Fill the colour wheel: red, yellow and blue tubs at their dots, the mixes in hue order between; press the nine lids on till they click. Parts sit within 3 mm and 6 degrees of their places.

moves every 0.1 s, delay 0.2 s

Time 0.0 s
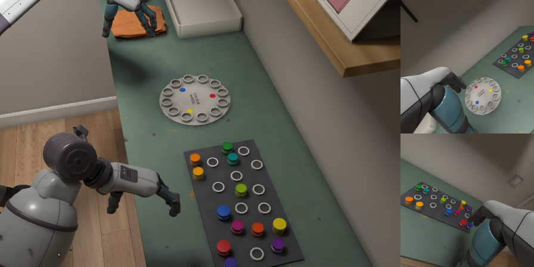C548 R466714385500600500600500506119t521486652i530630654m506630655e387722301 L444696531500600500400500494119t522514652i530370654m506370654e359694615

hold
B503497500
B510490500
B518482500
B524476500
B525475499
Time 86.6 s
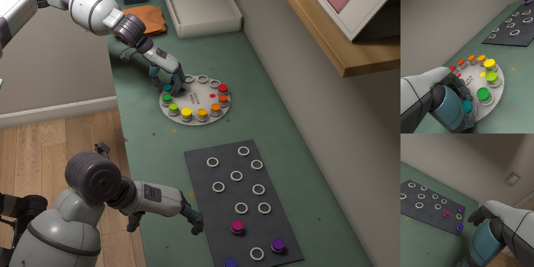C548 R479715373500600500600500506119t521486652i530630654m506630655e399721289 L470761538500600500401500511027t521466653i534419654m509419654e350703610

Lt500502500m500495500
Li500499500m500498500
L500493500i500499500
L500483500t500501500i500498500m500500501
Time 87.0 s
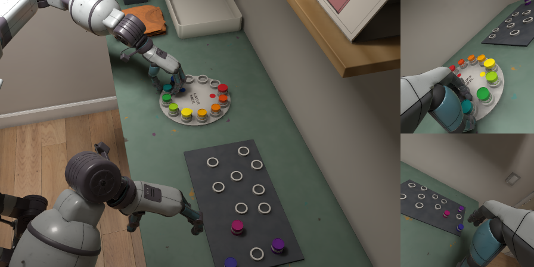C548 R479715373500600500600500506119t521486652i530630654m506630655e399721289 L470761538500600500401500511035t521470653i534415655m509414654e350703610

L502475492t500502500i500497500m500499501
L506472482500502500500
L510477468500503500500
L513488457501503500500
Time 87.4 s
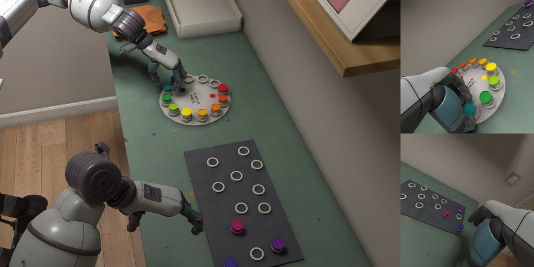C548 R479714373500600500600500506119t521486652i530630654m506630655e400721289 L470755537500600500401500511037t521471653i534413655m509413654e351702610

L515495450501504500500e545500486
L516498449500504500500e546500483
L515499449500504500500e546501481
L515501449500504500500e545503479
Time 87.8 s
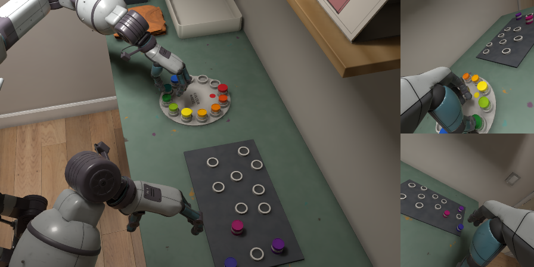C548 R479714373500600500600500506119t521486652i530630654m506630655e400721289 L475748520500600500401500517039t521472653i534412655m509412655e367702605

L515500449500504500500e544503477
L515499449499504499500e543502474
L514501449500503499500e542502473
L515500449500503500500e542501470
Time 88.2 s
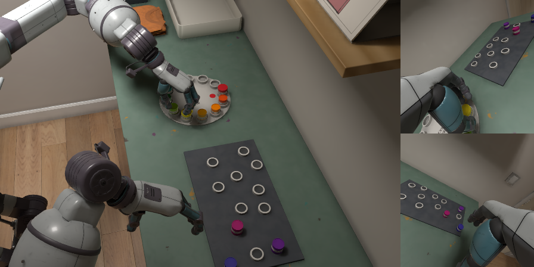C548 R480714373500600500600500506119t521486652i530630654m506630655e399721289 L482748498499600500403499522039t521472653i534411655m509412655e387703596

L515499449500504500500e540501469
L515499449500504499500e538501467
L515500449500504499500e536501466
L515500449499504499500e534501464
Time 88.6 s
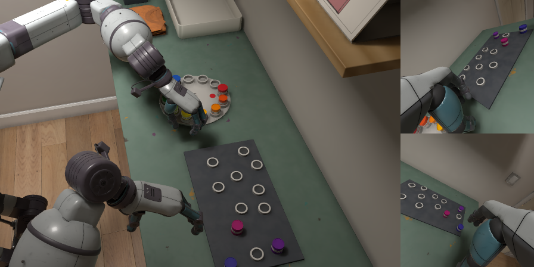C548 R479714373500600500600500506119t521486652i530630654m506630655e399721289 L488748476499600500404499527039t521472653i534411655m509412655e405703583

L514501450499504500500e532501463
L514500450500504500500e531501461
L515500449500503499500e529501460
L515500449499503499500e527500458
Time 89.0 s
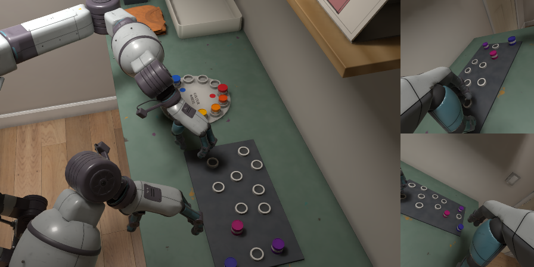C548 R479714373500600500600500506119t521486652i530630654m506630655e399721289 L495748454499600500406499533039t521472653i534411655m509412655e420703567

L515500449500504499500e525500457
L515500449500504499500e523500456
L515500449499504499500e521500455
L515499450499504499500e518500457
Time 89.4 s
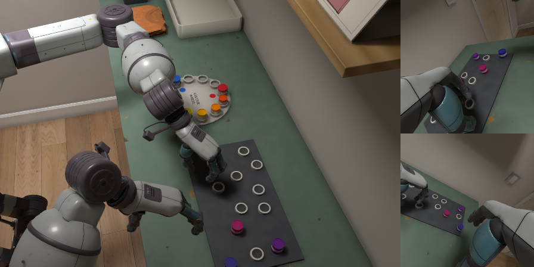C548 R479714373500600500600500506119t521486652i530630654m506630655e399721289 L501748432499600501408499538039t521472653i534411655m509412655e433703549

L515499450500504499500e516500455
L515499450500503499500e515499452
L515499449499503499500e512499453
L515500450499504499500e510499453
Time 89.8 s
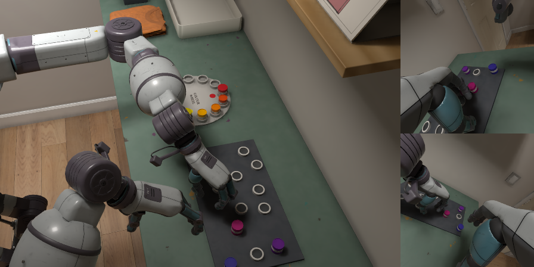C548 R479715373499600500600501506119t521486652i530630654m506630655e399721289 L508748410499600500410499543039t521472653i534411655m509412655e441703528

L515500450500504499500e508499450
L515502450500504499500e506501448
L514503455499503498500e503503455
L512506463499502498500e501503462
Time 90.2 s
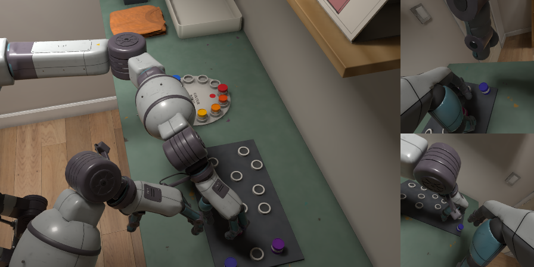C548 R479715373499600500600501506119t521486652i530630654m506630655e400721289 L514748388498600501412498548039t521472653i534411655m509412655e446702506

L508509476499502499500
L504511488
L503509496
Ri503497501
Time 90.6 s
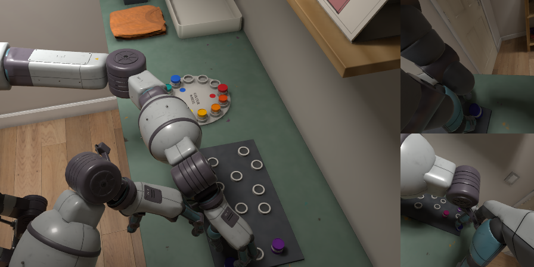C548 R480714372499600500600501505119t521486652i528632653m506630655e399721289 L518751371500600499415501553039t521472653i534411655m509412655e447704490

L501501500503499501500
Ri504496502
hold
L501504501
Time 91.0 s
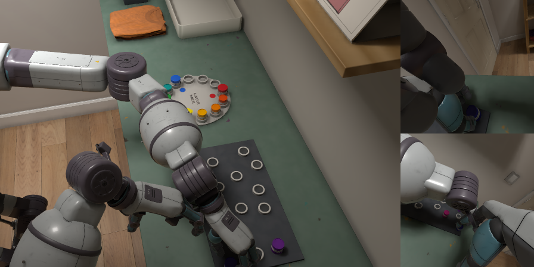C548 R480715372499600500600501504119t521486652i528631653m506630655e399721289 L519753370501600498415502553039t521472653i534411655m509412655e446706490

L501509501
L501513500
Ri502497501 L501515500i499501500m500501500
Ri502497501 L501514501t500496500i499504500m500504500
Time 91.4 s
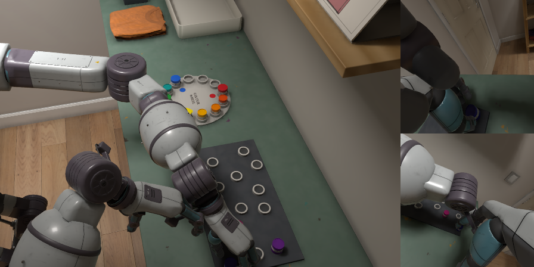C548 R480715372499600500600501504119t521486652i530630653m506630655e399721289 L519755370501600498416502554039t521472653i534411655m509412655e446707490

L501512502i500508500m500505500
L501507502i500505500m500505500
Lt500497500i500505500m500505500
Ri500499500 L501500501t500497500i500504500m500505500
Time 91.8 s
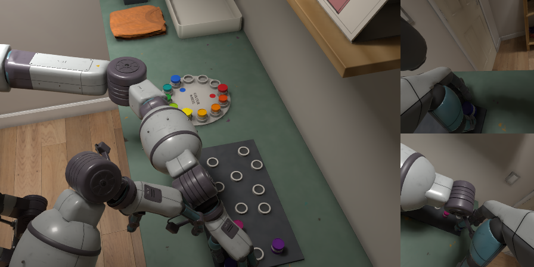C548 R480715373499600500600501505119t521486652i531629654m506630655e399721289 L519760370501600499415501553033t521469653i533415655m509415655e446710489

Ri499499500
Lt500499500i500501500m500501499
Lt501488497i499505498m499506497
Ri499499500 L500493500t502477493i498510496m499511495e500492501
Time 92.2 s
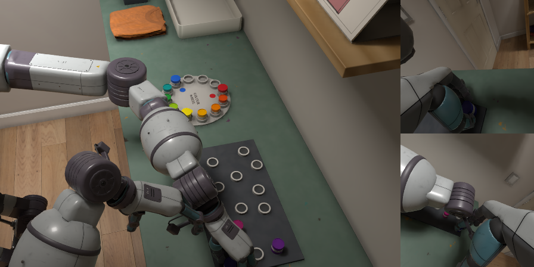C548 R479714373500600500600500505119t521486652i532629654m506630655e399721289 L519761370501600500415501553026t521467653i534421655m509420655e446710488

Ri499498500 L500482500t503475492i498511496m499512495
Ri499496501 L499470506t502477493i499511497
Ri500493502 L497464515500499501500m499512496
Ri500493502 L495470530501498501500e500482529
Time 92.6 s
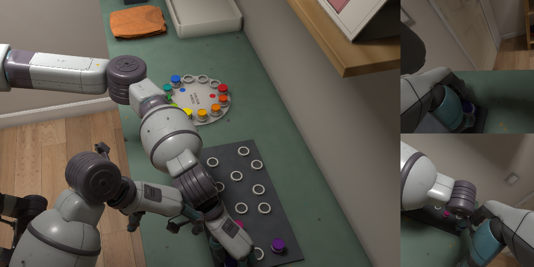C548 R480714373500600500600500505119t521486652i529630653m506630655e399721289 L519758370501600500415501553022t521464652i533422654m509421654e446707489

Ri500497501 L493483545501497502500t502479494m500511496e499488541
Ri501504499 L492493554t502480494i498509497e496497551
Ri501507499 L491498556500498501500t501481495m500510496e493502554
L491499556500498501500t501482496i498508498m499509497e491502552
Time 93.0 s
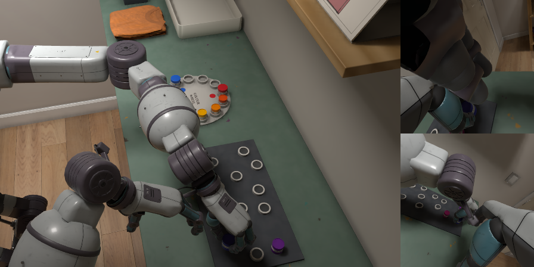C548 R479715373500600500600500506119t521486652i529623655m506630655e399721289 L517746382501600500414501550022t521464652i534422654m508421654e446701501

L491500556500498501500t501483496e488502552
L490501557501498501500i499507498e486502550
L490501557501497502500t501485496m500508497e483502550
L491500557t501487496i499506498m500507497e481501549
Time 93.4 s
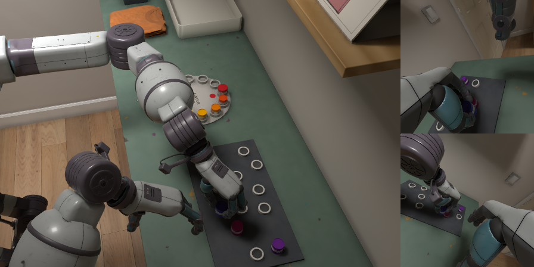C548 R479715373500600500600500506119t521486652i530630654m506630655e399721289 L514746406501600499412501548023t521465653i533422654m508421654e442702524

L491500556500498501500t500488497e479501548
L491500556500498501500e477501546
L491500556500498501500t500487497e475501544
L491500556500498501500t501486496e473501543
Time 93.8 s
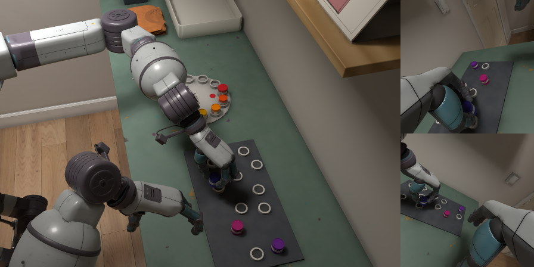C548 R479715373500600500600500506119t521486652i530630654m506630655e399721289 L509746430501600500411501545023t521465653i533422654m508421654e434703545

L491500556501498501500e471501542
L491500556501498501500t501485496e471500538
L490500556500497501500t501485496i499507498m500508497e468500538
L490501556t501484496e467500536
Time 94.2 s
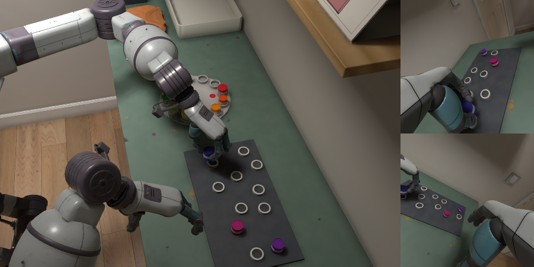C548 R479715373500600500600500506119t521486652i530630654m506630655e399721289 L506746454501600500409501542023t521465653i533422654m508421654e423703564

L491500556500498500500e465500535
L491500555501498500500e465499532
L491500555501497501500e465499529
L491499555e465499527
